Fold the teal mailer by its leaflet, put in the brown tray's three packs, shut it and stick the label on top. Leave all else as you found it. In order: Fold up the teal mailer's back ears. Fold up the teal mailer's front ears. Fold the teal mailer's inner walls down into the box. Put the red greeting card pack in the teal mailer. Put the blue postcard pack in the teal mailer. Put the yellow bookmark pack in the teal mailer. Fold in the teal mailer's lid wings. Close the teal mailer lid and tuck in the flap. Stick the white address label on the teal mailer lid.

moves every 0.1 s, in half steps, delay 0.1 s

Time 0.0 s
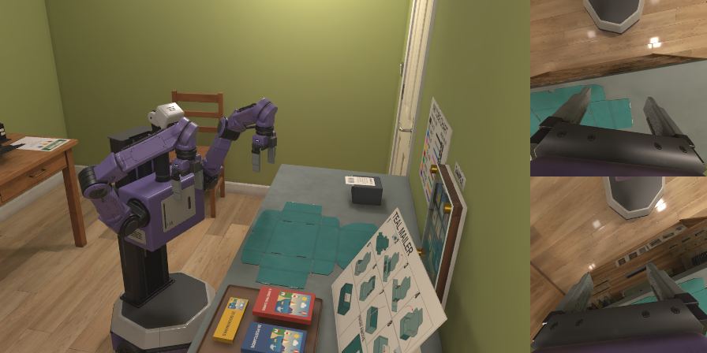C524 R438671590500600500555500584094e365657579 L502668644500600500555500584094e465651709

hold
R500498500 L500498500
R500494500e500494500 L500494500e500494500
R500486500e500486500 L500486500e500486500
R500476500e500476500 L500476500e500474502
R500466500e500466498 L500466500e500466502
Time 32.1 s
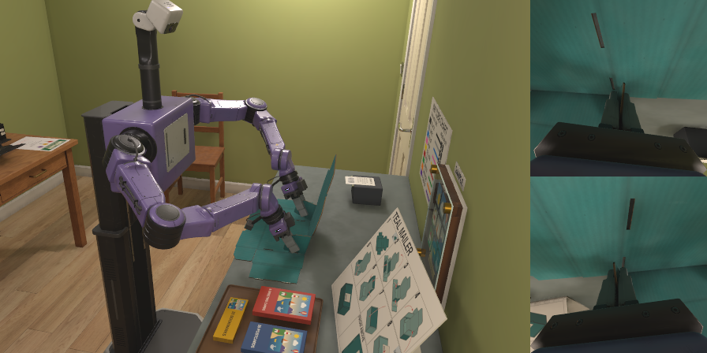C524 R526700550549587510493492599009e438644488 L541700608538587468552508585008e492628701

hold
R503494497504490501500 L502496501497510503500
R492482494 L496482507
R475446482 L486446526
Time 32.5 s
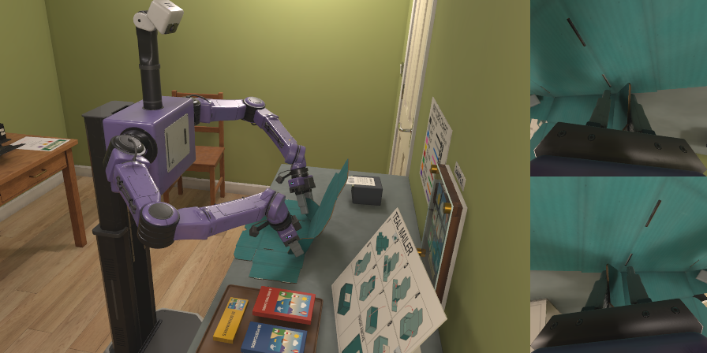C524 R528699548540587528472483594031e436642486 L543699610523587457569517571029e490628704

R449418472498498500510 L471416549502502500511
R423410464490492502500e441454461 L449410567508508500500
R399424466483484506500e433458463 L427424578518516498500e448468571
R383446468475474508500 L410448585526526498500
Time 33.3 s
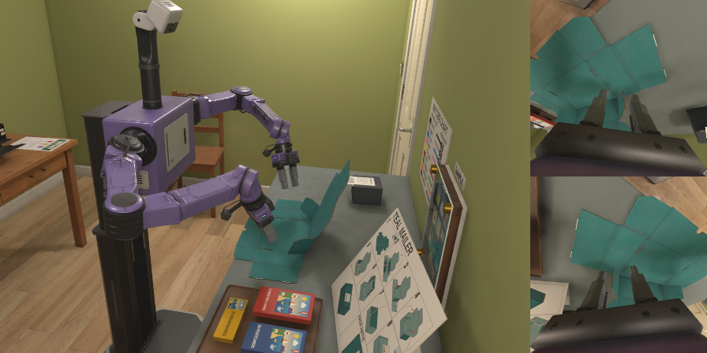C524 R503682539532592521453496588041e418631477 L525682629518592466583504556040e476620721

R449528501476382496500 L454528524519618485500e492514508
R453530504476378496500 L457530519519622485500e498514500
R455530503478376495500 L459530517517624485500e503512497
R455528503478376495500 L459528517517624485500
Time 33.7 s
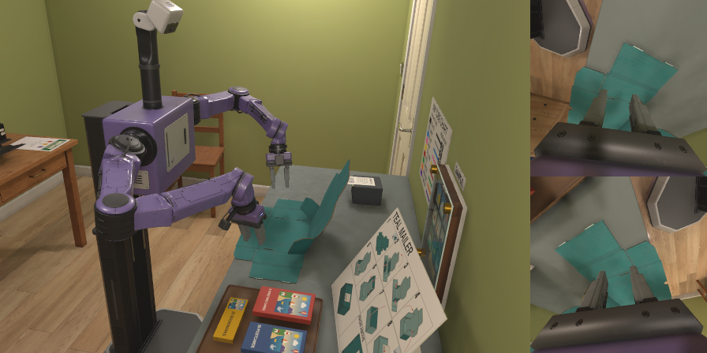C524 R494686539520595524410508543041e415631476 L517686633506595469600492496040e474622723

R458530504478376493500 L460528514515624484500
R466530511479376491500 L465530507512624481500
R475532517482376486500e521522509 L468532498509624479500
R483532523483376484500 L474534488507624478500
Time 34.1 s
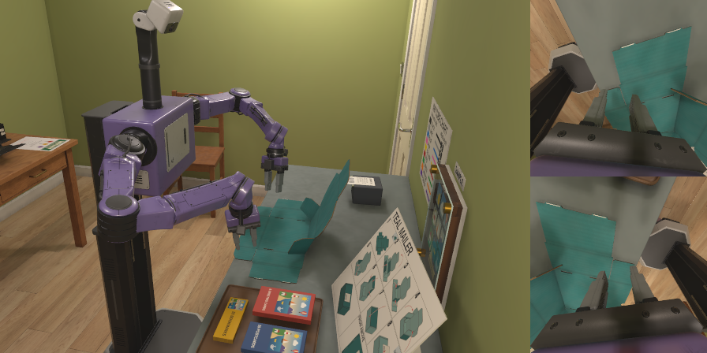C524 R487691540507597522404513473041e416633477 L510690636496597477572487432040e475623722

R488534528487376481500 L477534481502624477500e519524479
R491534529489376480500 L478534479500624477500
R492530527489390482500e517526510 L481530480499610480500
R494520518493426487500e512518507 L487520489500574485500
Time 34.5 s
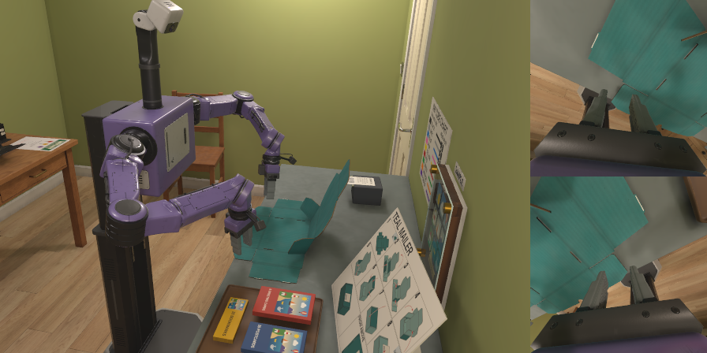C524 R484696544503598517446516417041e420636478 L506696633495598483509484402040e478626719

Re505512503
R499502502
hold
L500500500
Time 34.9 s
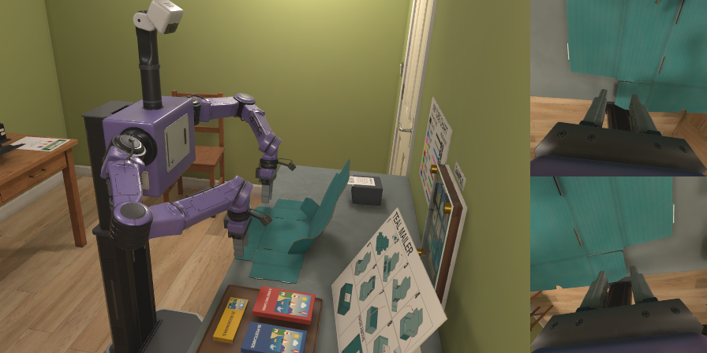C524 R484699546504599515476516404041e422639479 L505698632496599485476485404040e479628718

hold
R500510500500498500500 L495512497500498500500
R501524498500496500500 L489524497500496500500
R501536496500494500500 L484536494500494500500
R503540497500494500500 L482540494500494500500
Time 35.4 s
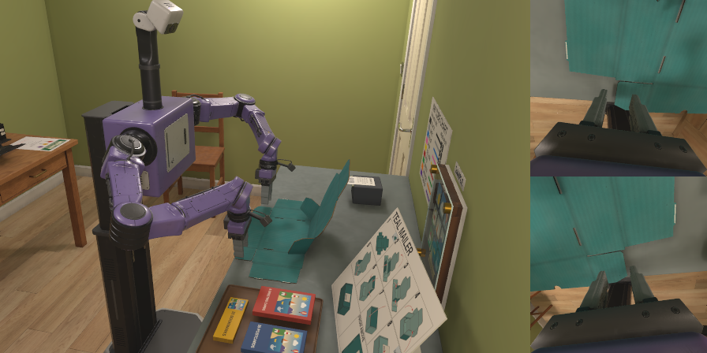C524 R484700546504599515477516404041e422639479 L504700631496599485477485404040e480628717

R504532509496496501500 L483532482504496499500
R507520527490498502500 L486520469510498498500
R505508530490500501500 L490508468
L494508475506500499500
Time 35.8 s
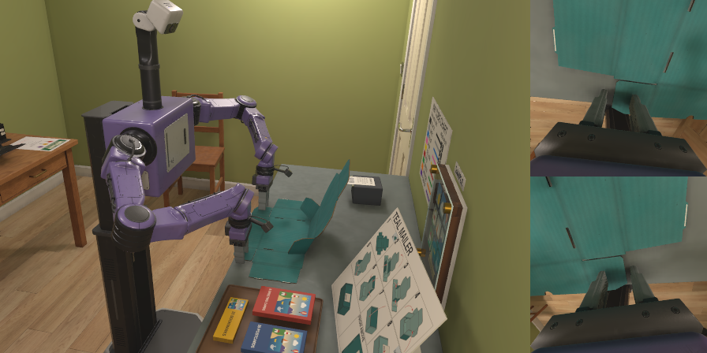C524 R484705547502599513480513403041e424641481 L501705630497599488480487403042e482630715

R507498511498500500500 L499498486
R504488507 L499488488
R505474511504500499500e502498501 L499476486494500501500
R502462518506500499500 L498462482492500502500
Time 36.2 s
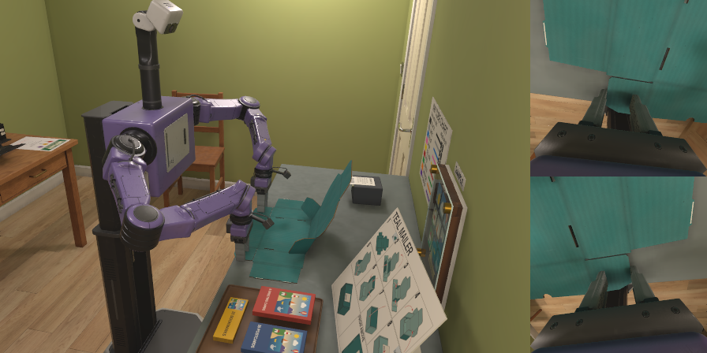C524 R485705549502600509479509403042e427642482 L501705627498600492480492402042e485630711

R502452526510500498500 L494452477490500502500
R503448534514500497500 L490446468486500503500
R507446544516498498500 L489446457486500503500e506492492
R509452551516498498500 L488452452484500504500
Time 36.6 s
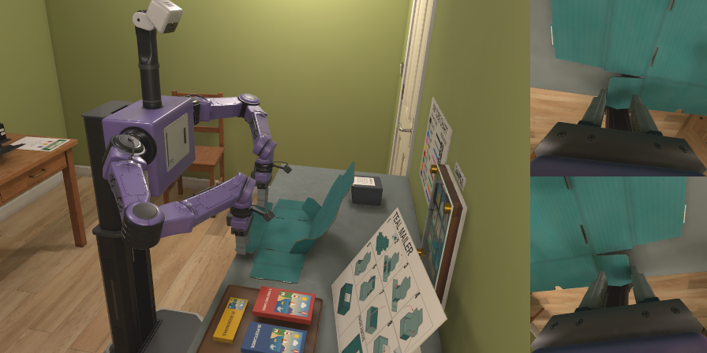C524 R485698550503599510479511403043e428640482 L501698626498599490480490403043e485626712

R504474534518498498500 L492474467483500504500
R502498501519500495500 L502498500478500503500
R494516475528500495500 L507516527472500505500
R489526466533500494500 L505526536467500506500
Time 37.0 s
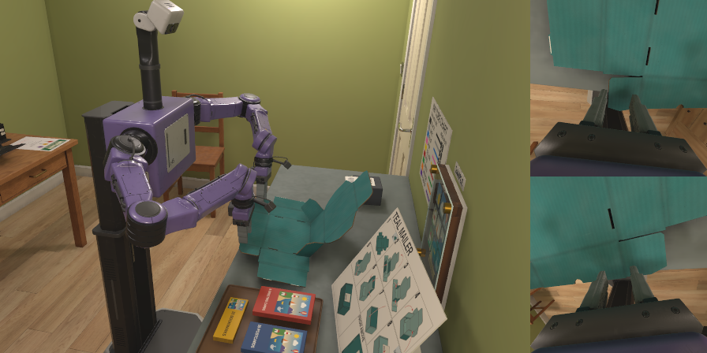C524 R486693555504598519480519404041e429639482 L500693620496598481480481404040e484626712

R488522460539500492500 L506522540463500507500
R491512457541500492500 L509512543459500508500
R495502464533500492500 L509502535467500506500
hold
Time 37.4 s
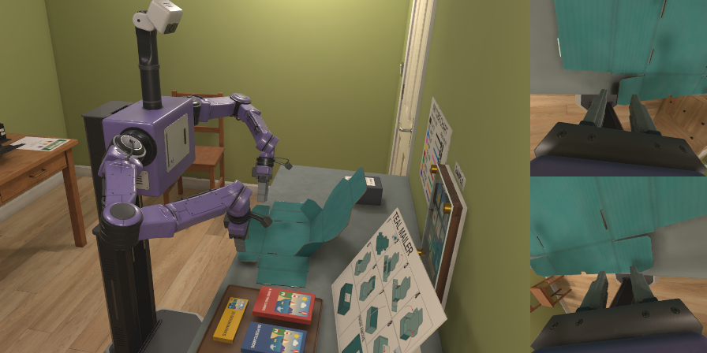C524 R484696549507592538481539410041e415638477 L500696626492592462481461410040e473629723

hold
hold
hold
hold
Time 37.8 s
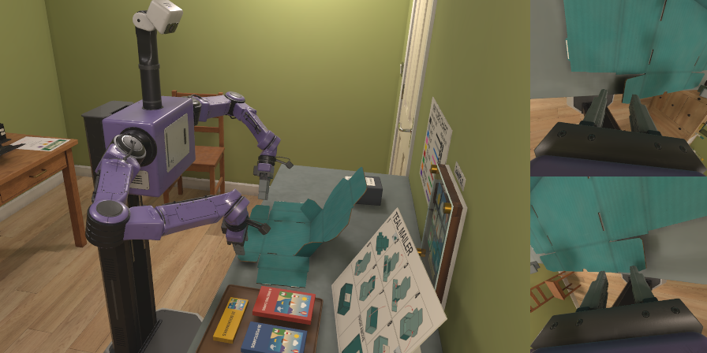C524 R484696547509588546483547413041e410636476 L501696629491588454482453413040e468629727

R504508483510498499500 L496508493490496502500
R510516465520494497500 L492514484480492503500
R516522449528490495500 L490522476472490505500
R518522450530490495500 L488522470470490505500
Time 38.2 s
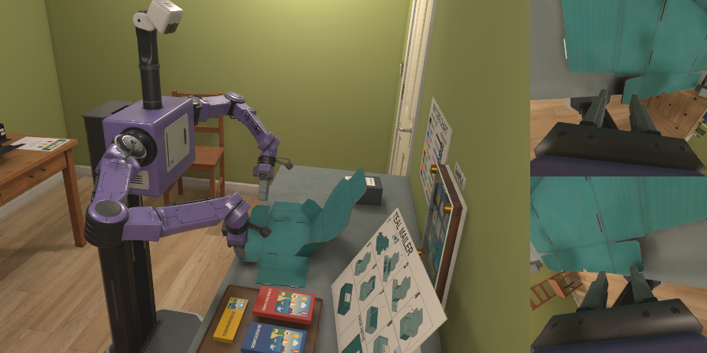C524 R485697545509586550484550415041e408635476 L501697628490586451484450415040e468629727

R516516475524492496500e495516503 L490516461474492504500
R515504509517496496500 L490506453482494502500
R511484534510498498500 L491484449
R509466545504498499490 L491466449496498501489e524508482
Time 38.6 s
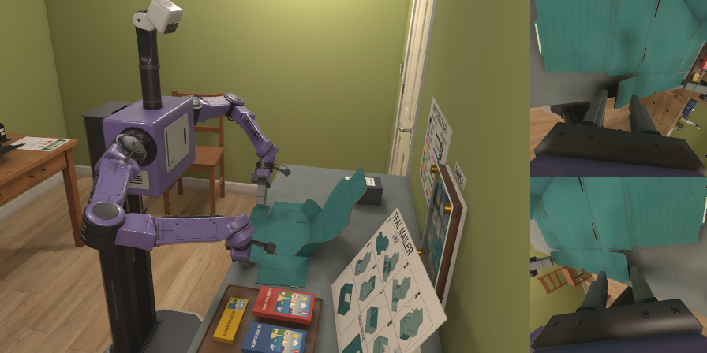C524 R487700540508578562489563423041e407637476 L499700622491578438489438423040e467631727

R509450551498500500500 L493450448502500500500
R507452554494500500500 L493452446505498497500
R505482554492506494500 L493482448506494490500
R505516538488512486494 L495516462508488482494
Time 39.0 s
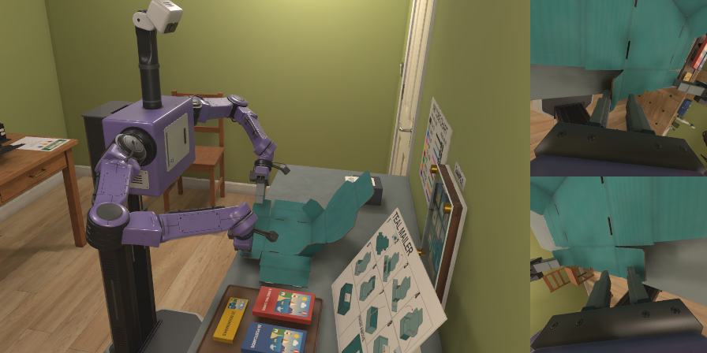C524 R489693547509578562489563423031e410638476 L498693614491578438490437423030e472631724

R499540513482516480500 L495540487511484477500
R494546493478516479485 L496546509516484475486
R494534485482512484500 L498534515514488480500
L501518512510494489497
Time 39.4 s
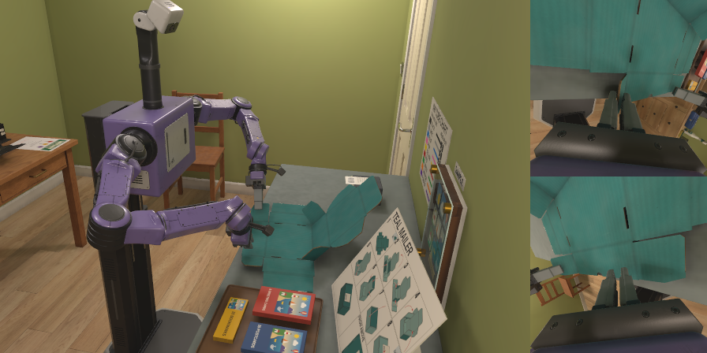C524 R489697551520582554489557418009e409638476 L497698610504582443489443418010e475633721

L501510506505498497497
R503502497501502504500 L504512507503498503500
R509498496518504522500 L510508508494496524500
R515490492535508541500 L517500508481492548500
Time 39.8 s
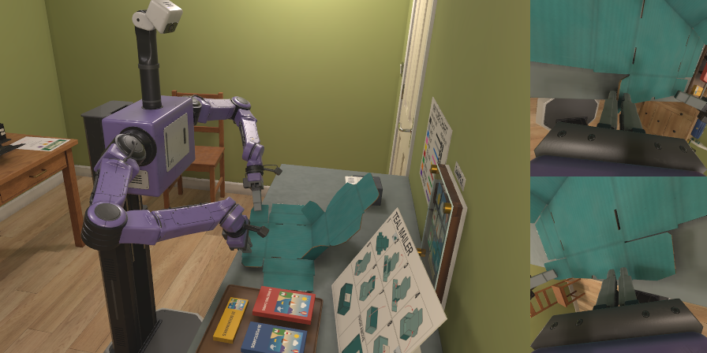C524 R489700550524583550488553416009e408637476 L497699611509583445489445417011e475633721

R520488489549518554500e532524511 L525494508471482563500
R526488487554528557500e528528512 L531492507466470570500e486512510
R528492489549542556500 L535496508470456568500
R528498487542554553500 L535500508477444564500
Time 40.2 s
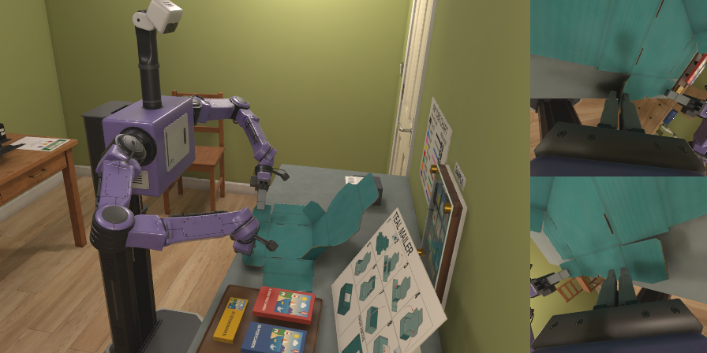C524 R491698548509575566466565431009e412640477 L499698612491574433513435425011e473633723

R526502487530562552500 L533506508489434561500
R523508486517568551500 L530514511500430558500
R519512487505568554500 L526520512513428559500
R517514487498568556500 L526522514521428559500
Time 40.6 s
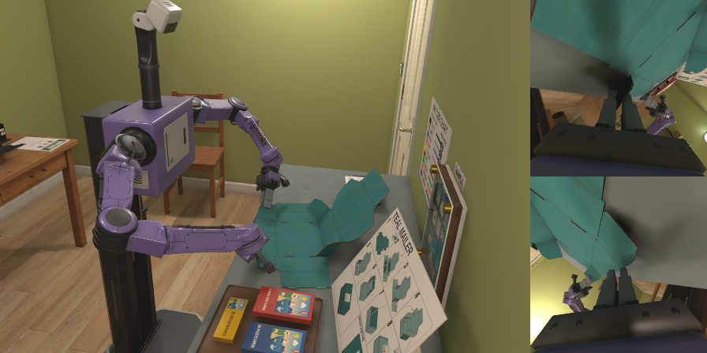C524 R495698546512563577430560461009e413641478 L504697613490562422555438444015e471634724

R514514490495564561500 L520526514526432563500
R512512491494558566500e515494500 L516526515530438569500e521488486
R509512494495552571500 L511526510529446575500
R507510494498546575500 L508526506529454581500
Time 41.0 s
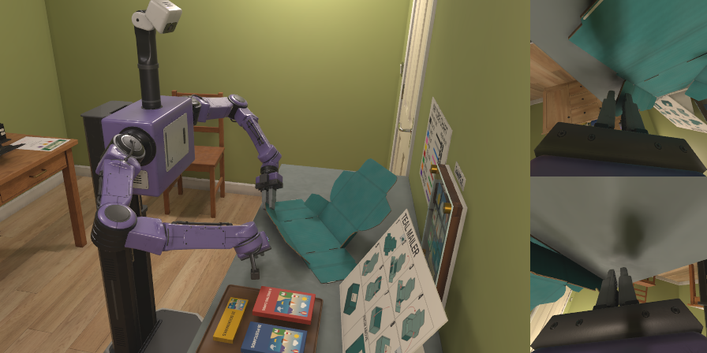C524 R497700544516569570405531492009e413639477 L507698614499567426588465467016e471631724

R507506496506540579500 L504524501522460585500
R505502497512538580500 L501520496516462587500
R506498500518542578500 L498516492509462586500
R507496502519546574500e536508513 L497516488507456585500
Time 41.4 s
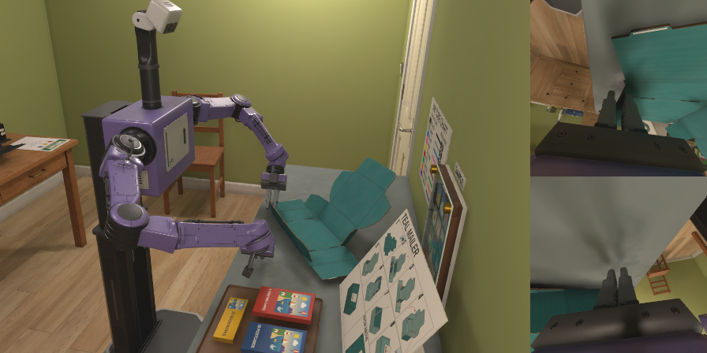C524 R498701544502572569402488516009e421639479 L508699616487571431599508489015e476630721

R509492504514550571500 L497514488508452582500
R511492503509552570500 L499512488513448577500
R512492505503554569500 L501510487519448574500e518502481
R514494505497556569500 L505508486524446570500
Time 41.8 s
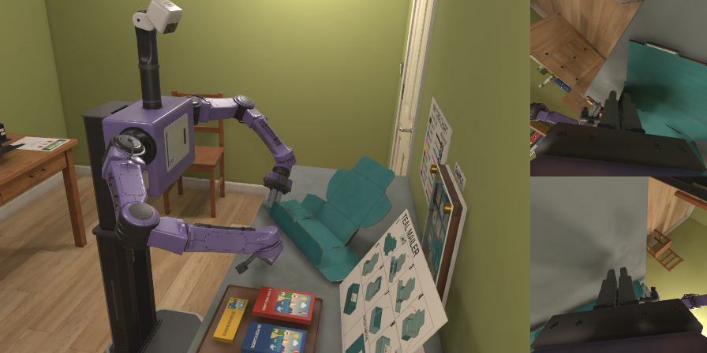C524 R499700544494565576423449537009e425640481 L509699614475564427585550515010e479631718

R516494506490554568500 L509504487530448569500
R518496506486548566500e532488511 L513500486533452564500
R514498505488534549500 L512498491526466545500
R507500502
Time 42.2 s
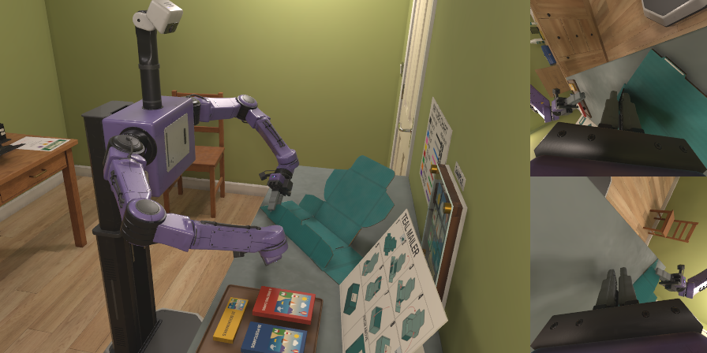C524 R501699545492565576462428558009e429637482 L510699612472565429553572545009e482629714

hold
hold
hold
R500500500 L500500500500500500500
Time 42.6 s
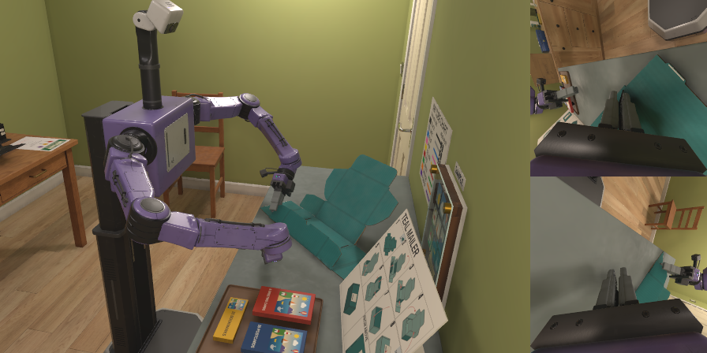C524 R502699546490566574475426563009e431637482 L511699612471566431541574554009e484627712

R500500500
L500500500500498502500
hold
hold
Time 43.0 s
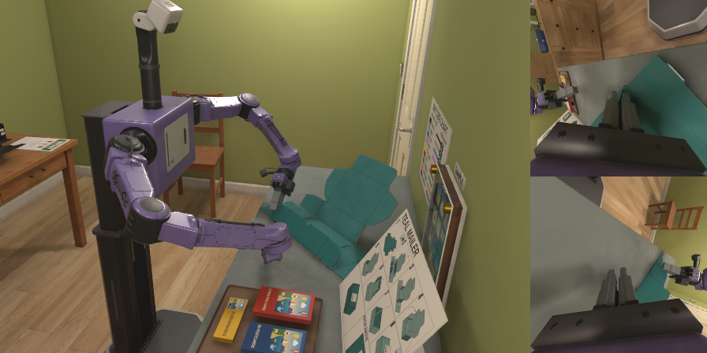C524 R502699546490566574475426563009e431637482 L511699612471567431541573554009e484627713

hold
R516484490493480481521 L498498499506508482500
R533470477486458462500 L493496498511514462500
R547456467482442447500 L491494496515520447500
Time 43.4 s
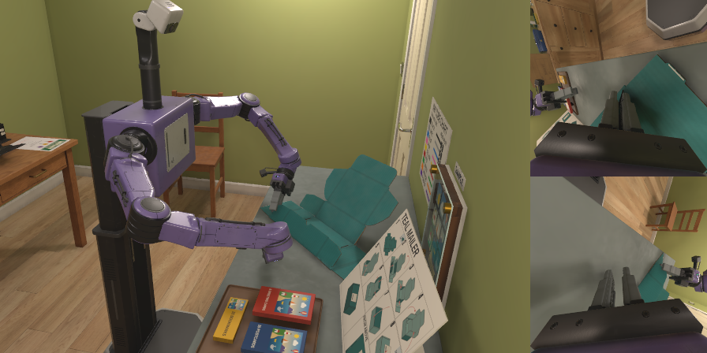C524 R503698545490568573469428562030e431637482 L511699612473569433545571555009e484627713

R551452464481436441500 L491494496518522440500
R551450464481436441500 L490496494522522439495e502458500
R553452464481436441500e526486512 L490496494524520438500
R555456465481436441500e524492513 L490498494526516440500
